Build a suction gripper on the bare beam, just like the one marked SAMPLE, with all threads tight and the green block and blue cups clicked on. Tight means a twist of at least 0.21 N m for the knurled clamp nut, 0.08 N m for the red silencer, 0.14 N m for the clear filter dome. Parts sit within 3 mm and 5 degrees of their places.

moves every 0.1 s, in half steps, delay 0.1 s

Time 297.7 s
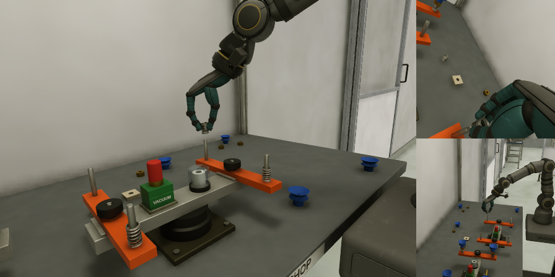C514 R496521374500600500408500539010t513527604i517549606m504550605e588447336

R500514500
R497514508
R494514513
R497514510
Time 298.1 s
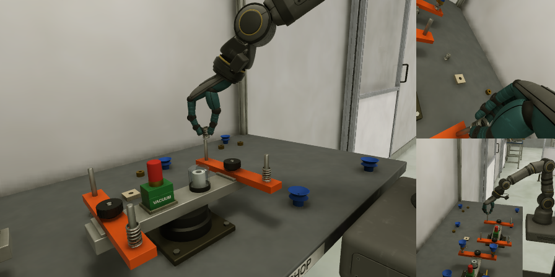C514 R496523374500600500408500539010t513527604i517549606m504550605e587447337

R500512503
hold
hold
hold
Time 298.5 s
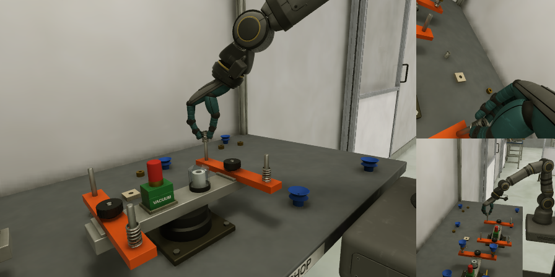C514 R496525375500600500408500539010t513527604i517549606m504551605e587447338

hold
R502512501
R502524501
R502542501
R500550503
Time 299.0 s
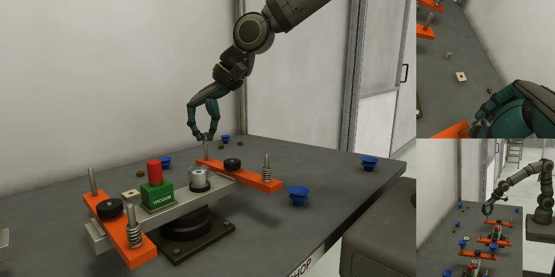C514 R496527374500600500408500539010t513527604i517549606m504551605e586448338

R500546503
R502536501
R500520500
hold
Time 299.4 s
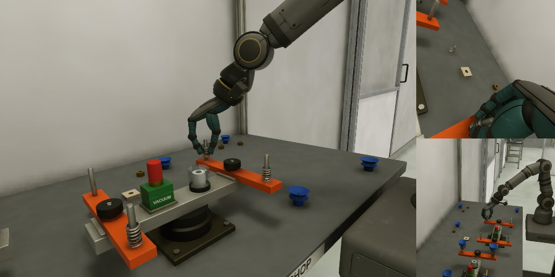C514 R496534375500600500408500539010t513527604i517549606m504550605e583448340

hold
hold
Rt500501500m500499500
Ri500499500
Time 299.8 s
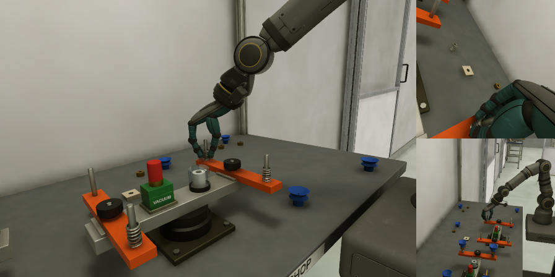C514 R496535374500600500408500539010t513527604i517549606m504550605e583448340

Rt500499500i500501500m500501500
R500496503t500499500i500502500m500502500
R500484503t500498500i500503500m500503500
R499468502t500497500i500503500m500503500
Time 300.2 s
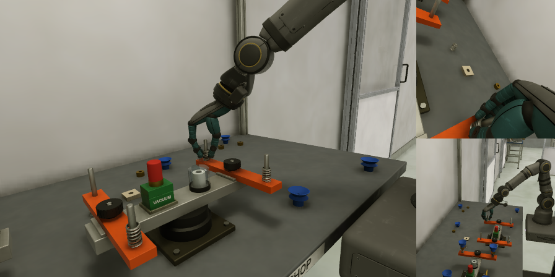C514 R496535374500600500408500539013t513526605i517550606m504552605e583448340

R491454498t500493500i500509500m500507500
R477452494500502500500t500488500i500513500m500511500
R440470483499506502500t500484500i500516500m500515500
R404494473497512500500t500482500i500517500m500517500
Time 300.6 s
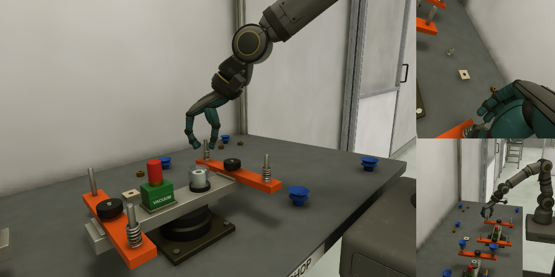C514 R494528374500600500408500540031t513517605i517561606m504561606e584448339

R373518463496516502500t500486500i500514500m500515500
R357534458496518502500
R351542456498518503500
R350548455498518503500
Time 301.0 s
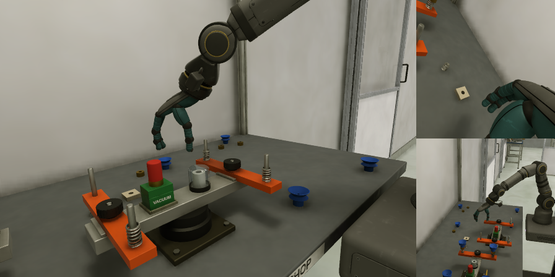C514 R474531368500600498412501547063t513502605i518577606m504577606e566455342

R355550454499516504500
R363550458499516504500
R382548462499514504500
R404544470498512503500
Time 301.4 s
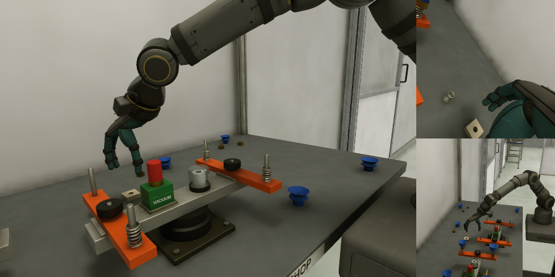C514 R451539361499600497417501555064t513501605i518577606m504578606e547470340

R436538480
R462530490
R482520496500502503500
hold
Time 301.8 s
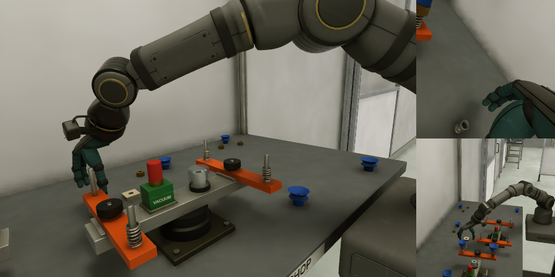C514 R440545357498600496419501559064t513501605i518577606m504578606e540481339

hold
hold
hold
R500518503t500502500m500498500
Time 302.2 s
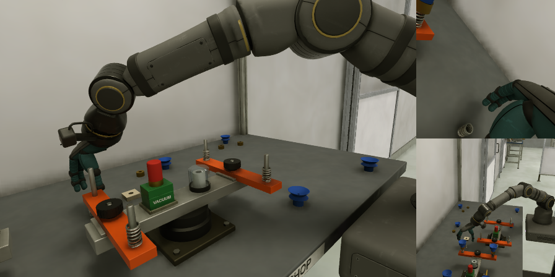C514 R439546357498600497419500559064t513501605i518577606m504578606e540481338

R499536502t500507500i500494500m500492500
R499550502t500511500i500491500m500488500
R499546502t500511500i500491500m500488500
R500532503t500510500i500491500m500488500
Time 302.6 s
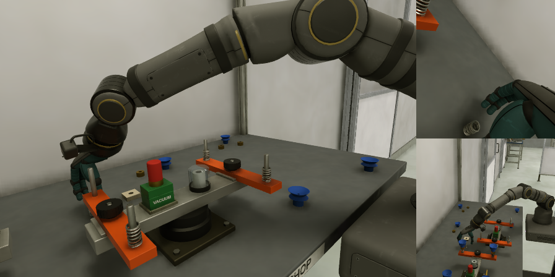C514 R439552357498600497419500559046t513510605i517569606m504567606e538484338

R502518501t500510500i500490500m500487500
Rt500510500i500487500m500487500
R502502501t500510499i500486499m500494499
Rt500510499i500492499m500495499
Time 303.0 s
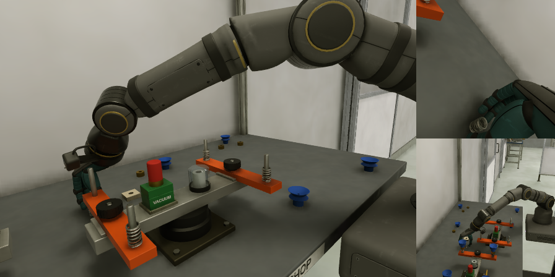C514 R439554357498600497419500559021t513521605i518556606m504553606e538484338

Rt500504500i500495500
Rt500502500i500498500
Rt500501500i500499500m500501500
Rt500504499i500496499m500499500
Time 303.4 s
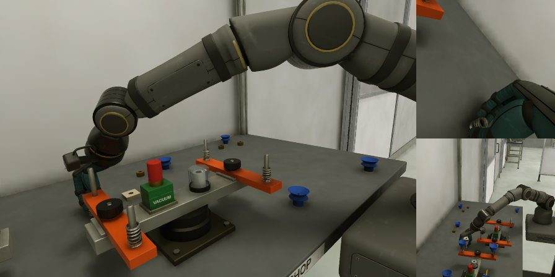C514 R439555357498600497419500559013t513526604i517551606m504551605e538485338

R502496501t501508498i500494498m500497499
R502482501t501508498i500494498m500496499
R503460500t501506498i500496498m500497499
R504422495500498500500i500496499
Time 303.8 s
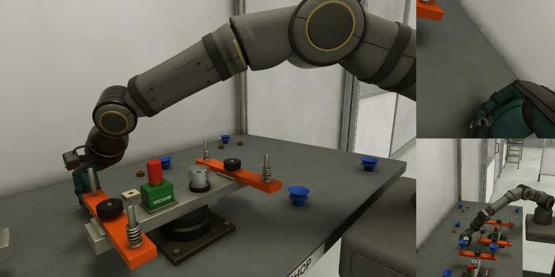C514 R439553357498600497419500559009t513528604i518549605m503550605e538484338

R507388491500496500500
R517364478500490500500
R530358462500482500500
R544374441498474499500
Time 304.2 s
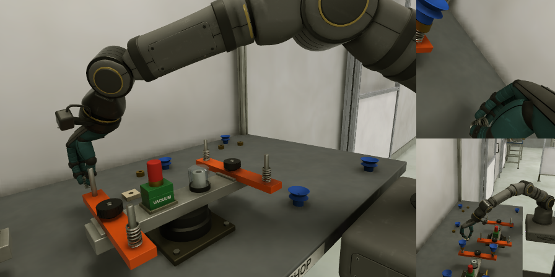C514 R441534354497600497417500556009t513528604i518549605m503550605e543475338

R553400427498466499500t500507498i499495498m500497499
R554432423498466499500t500508498
R549458432500468500500t500509498i499494498
R537484450500478500500
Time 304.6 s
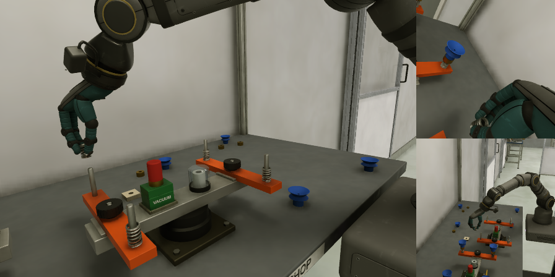C514 R449520342498600496408500540008t513528604i517548605m503550605e553463337

R525500469500486500500m500497499
R512506484
R507504495498496499500t501506498i500496498
Rt500505499i500496499
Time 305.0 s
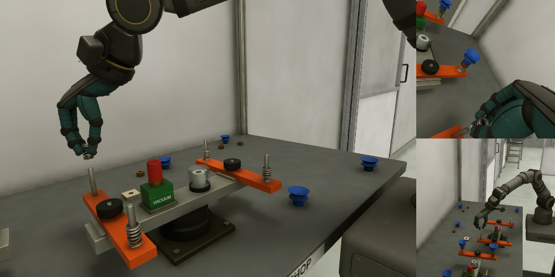C514 R452520338498600496406500534008t513528604i517549605m503550605e556461336

Rt500504499i500497499m501498499
Rt500504499
Rt500502500i500499500m500499500
R502502501t500502499
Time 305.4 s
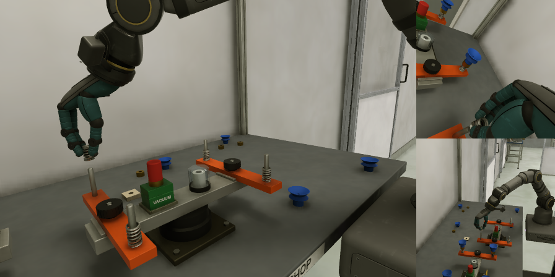C514 R452520338499600496406500533009t513527604i518549605m504550605e556461337

R502508497
R504512495t500502499
R501514498i500499499
R499512504t500503499i500498499
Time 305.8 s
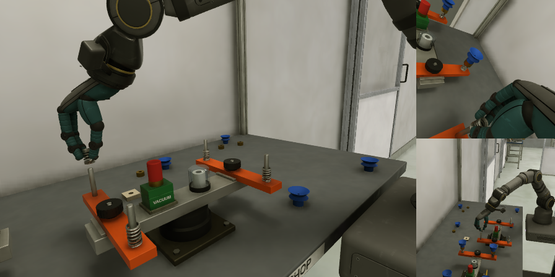C514 R452522337499600496406500533010t513527604i518549605m503550605e556461336

R497514510
R497512510t501505499i500497499m501498499
R498512506t501506499
R502508501i499496499m500497499
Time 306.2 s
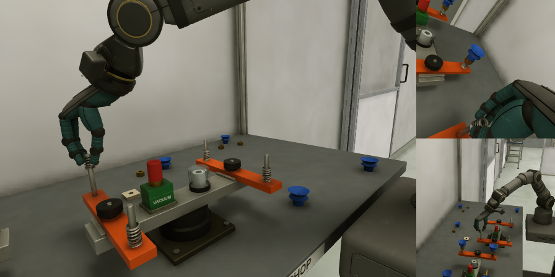C514 R452524338499600496406500533009t513528604i518549605m504550605e555462337

R503506500t500506498m500497499
hold
Rt500504499i500497499
Rt500503499i500498499m500498499
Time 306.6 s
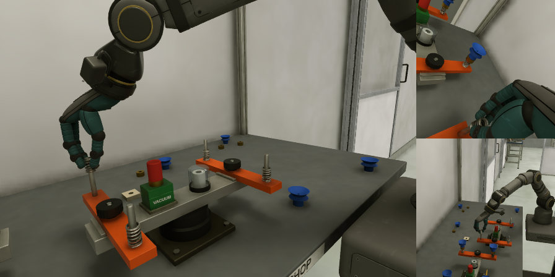C514 R452525338499600496406500533009t513528604i517549605m503550605e555462337

hold
R502500501
R502510501t500505499
R502522501t500507498i500497499m500498499
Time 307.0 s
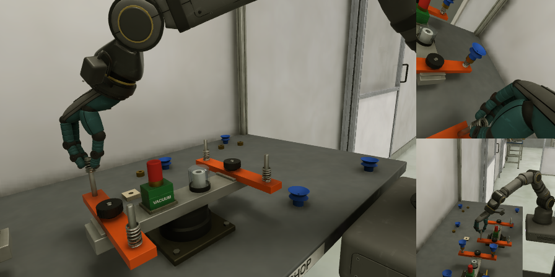C514 R452525338499600496406500533009t513527604i518549605m503550605e555462336

R502540501m500497499
R502550501i500496499
R502548501
R500536503
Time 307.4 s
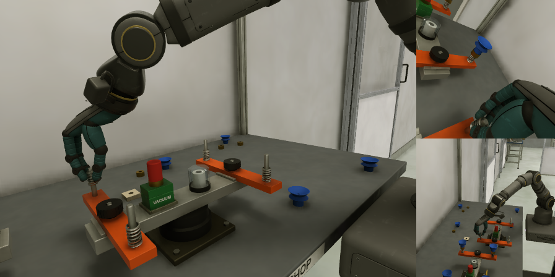C514 R452533338499600496406500533008t513528604i518548605m503549605e553463336

hold
Rt500505499i499497499
hold
R502500501t500504499i500498499m501498499
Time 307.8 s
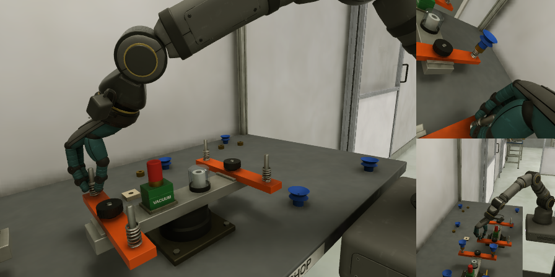C514 R452535338499600496406500533009t513527604i517548605m503549605e553464336

Rt500504499
Rt500503499
Rt500502500i500499500m500499500
Rt500501500i499500500m499500500
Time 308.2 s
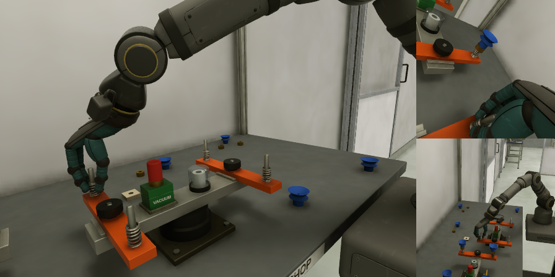C514 R452535338499600496406500533010t513527604i518549605m504550605e553464336

Rt500499500i499501500m499501500
Rt500499500i500502500m500502500
R500490503t500498500i500503500m500502500
R500474503t500497500i500503500m500503500
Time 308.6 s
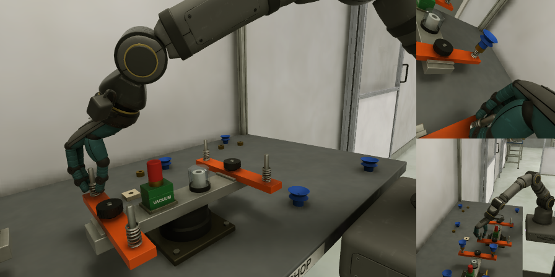C514 R452535338499600496406500533013t512525604i518551605m503551605e553464336

R504456508t500492500i500509500m500509500
R511446519500504500500t500487500i500514500m500514500
R526450544500510500500t500483500i500518500m500517500
R546466580500518500500t500481500i500519500m500519500
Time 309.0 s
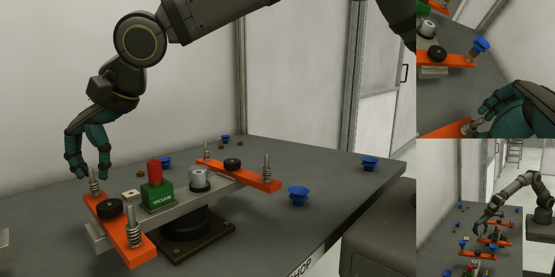C514 R453528340499600496406500535038t512514605i517564605m503565605e555461337

R564486612500524500500t500485500i500515500m500515500
R574504632501528498500
R579512639501530498500i500504500
R579518642501532498500
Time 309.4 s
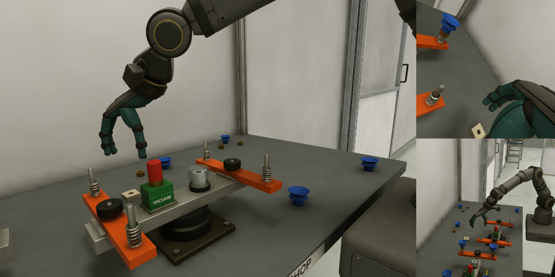C514 R464527359498600496412500548067t512499605i518579605m503579605e563456340

R579518642501532498500
R581520643501532498500
R579520642501532498500
R581520643501532498500
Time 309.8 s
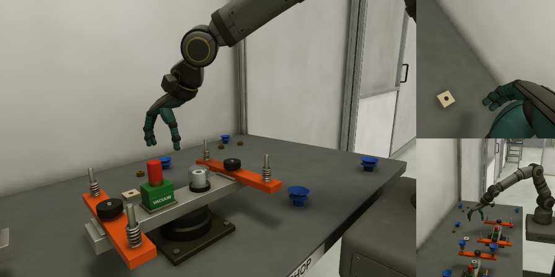C514 R476530382498600497422500563068t512499605i518579605m503579605e568454344

R579518642501532498500
R580518640501532498500
R580518640501532498500
R579518642503532500500
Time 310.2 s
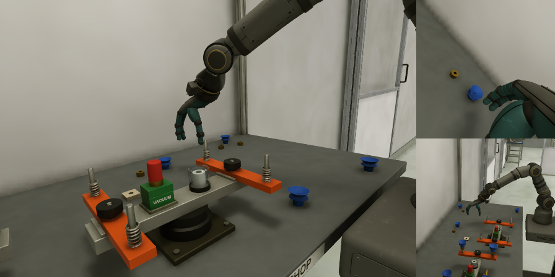C514 R489533405498600498435500576068t512499605i518579605m503579605e569455349

R581520643501532498500
R579520642501530498500
R581520643501530498500
R579520642501532498500
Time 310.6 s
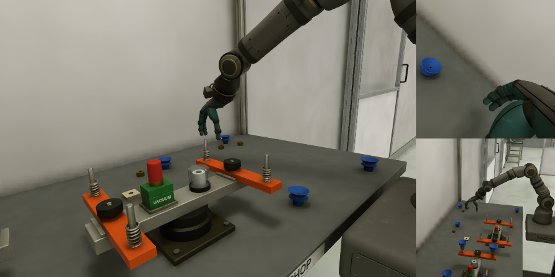C514 R502537428499600499449501586068t512499605i518579605m503579605e569458357

R580520640501532498500
R580520640501532498500
R579520639503530500500
R577522635503530500500
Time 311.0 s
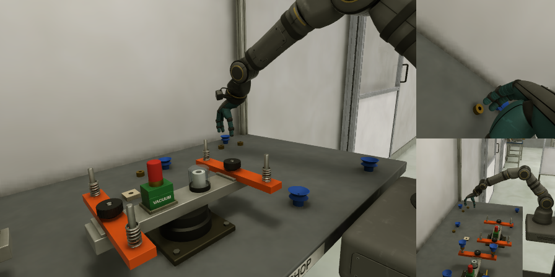C514 R514540451500600499465501594068t512499605i518579605m503579605e568465367

R568524623503528500500
R560526604501524498500
R545526579501518498500
R530526552
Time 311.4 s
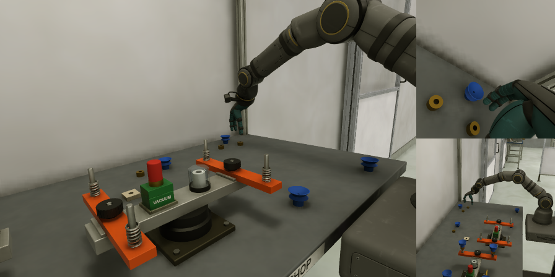C514 R525544469500600499479501598068t512499605i518579605m503579605e568475377

R516520528502506501500
R507512513
hold
R502502501
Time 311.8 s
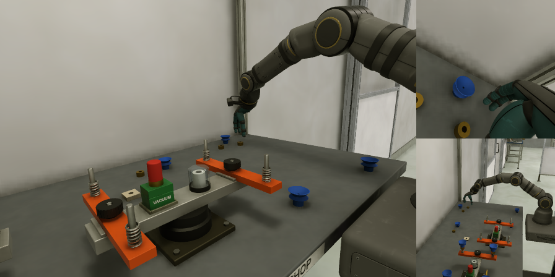C514 R527547473500600500481500598068t512499605i518579605m503579605e568478380

hold
hold
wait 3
R500498497
hold
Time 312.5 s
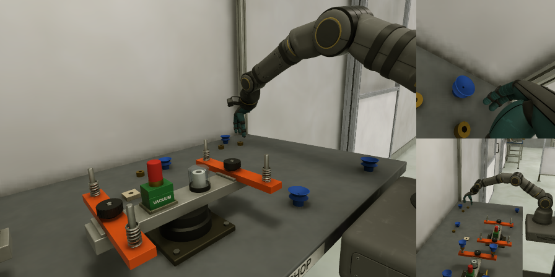C514 R527547473500600500481500598068t512499605i518579605m503579605e568478380

hold
R500500500
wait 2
R497518500t500505500i500494500m500495500
R496536499t500510500i500489500m500489500
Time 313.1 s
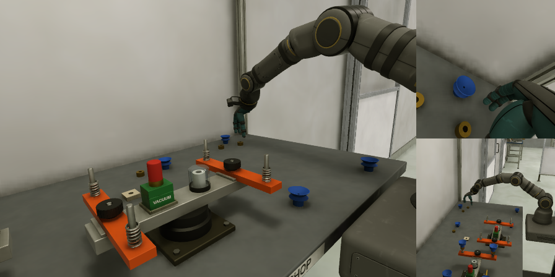C514 R526547472500600500481500598066t512499605i518578605m503579605e567478380

R496550499t500511500i500488500m500488500
R497548500t500511500i500488500m500488500
R500534500t500510500i500488500m500488500
R500520500t500510500i500488500m500488500
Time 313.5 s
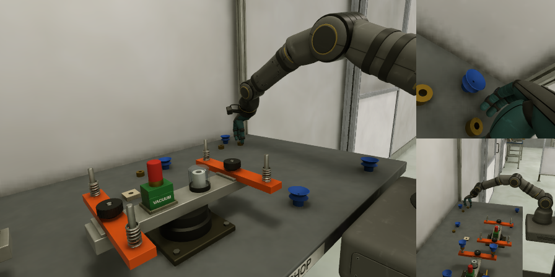C514 R526555472500600500481500598038t512512605i518563605m503564605e566481381

Rt500510500i500489500m500489500
Rt500511500i500494500m500494500
Rt500501499i500498499m500498499
Rt501505499i500495499m501496499
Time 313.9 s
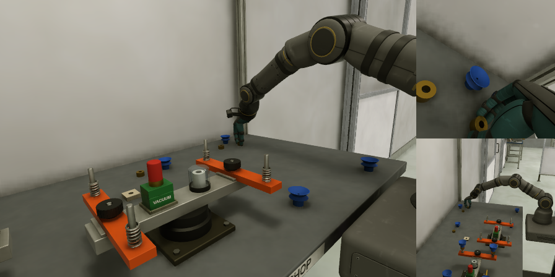C514 R526556472500600500481500598018t512523605i518553605m503554605e566481381

Rt500504500i500499500m500498500
Rt500504500i500499500m500499500
Rt501507498i500497499m500499499
R500496500t501510497i500494498m500497498
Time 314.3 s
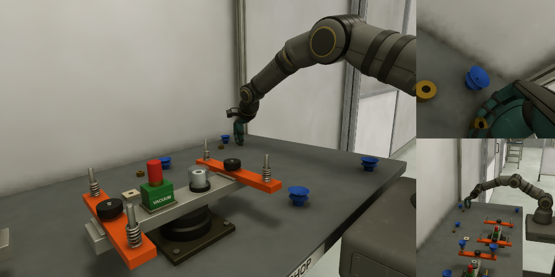C514 R526556472500600500481500598016t513524605i518552605m503553605e566481381

R501482498
R497462490i500493498m500495499
R490434464500496500500t500509498
R479416430500492500500
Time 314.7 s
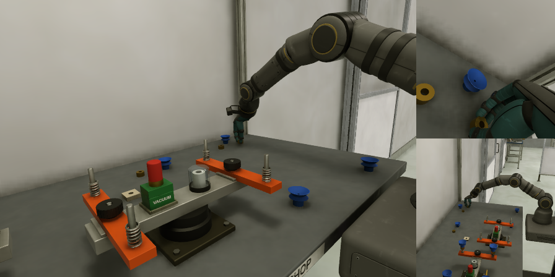C514 R525551471500600500481500598014t513525604i518551605m503552605e566478379

R469414394500486500500
R460426367500484500500
R456444350498482499500
R453454343498482499500t501509498i499496499
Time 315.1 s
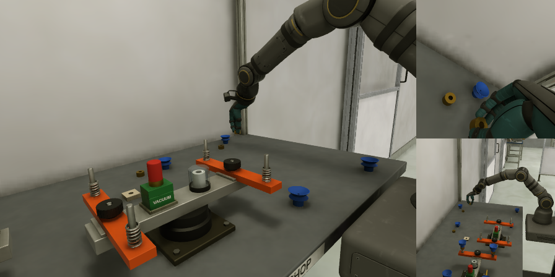C514 R520539452499600501473499596014t512525604i518550605m503552605e568463365

R455460342498482499500t501508498
R453460340498480499500m501497499
R453462340498480499500t501507498i500496499
R454462339498480499500t500506498
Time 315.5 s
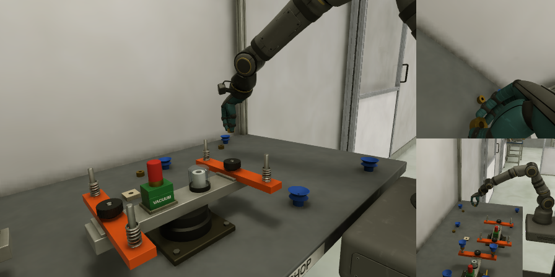C514 R512532426500600501463499593014t513525604i518551605m504552605e572454349

R454462339498480499500t500505499i500497499
R453462340498482499500
R453462340498482499500t500507498i499496498
R452462342498482499500t501508498i499496499
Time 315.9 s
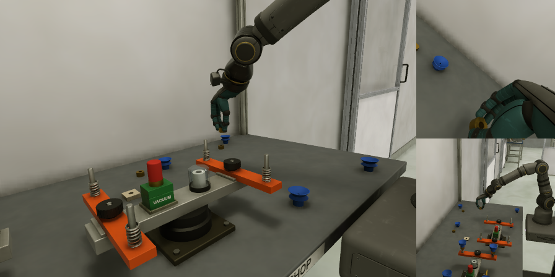C514 R505526400500600501453499588015t513524605i518551605m504552605e580449339

R453462340498480499500t501509498m500496499
R453460340498480499500t501510497i500494498m500495498
R453460340500480500500
R452460342499480502500t501509498i500494499
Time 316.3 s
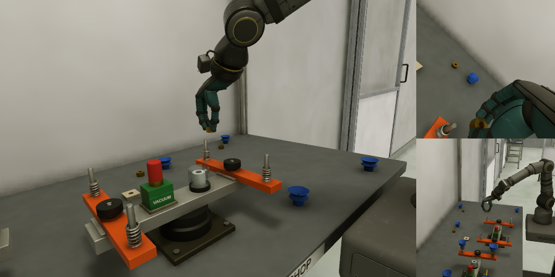C514 R497520374500600500444500583014t513525604i518550605m504552605e585447335

R453462343499480502500i500496499
R453462343498482499500t501510497i500495498
R453462343498482499500t500509498m500496499
R455462342498482499500t500507498i499497499m500497499
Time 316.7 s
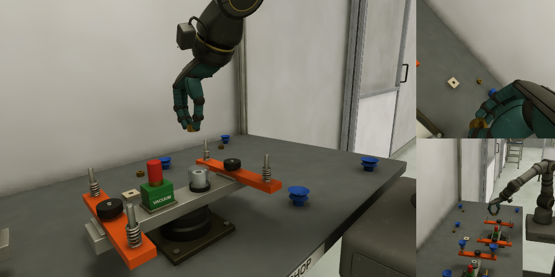C514 R489514348500600501436500577014t513525604i518550605m504552605e584448332

R455464342497480500500
R453470343499480502500m500496498
R454492349500480500500i500496499
R460518361500482500500
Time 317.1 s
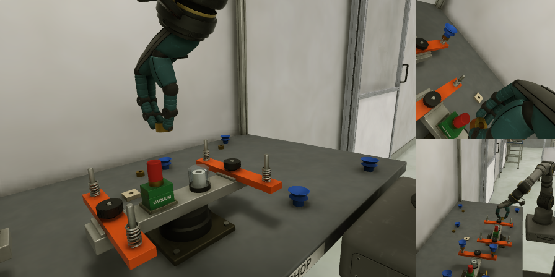C514 R481509323500600500428500569014t513524604i517551605m503552605e577450328

R470548392t500508498
R480566428499492502500i500496499
R490564464499496502500t500509498
R496552486
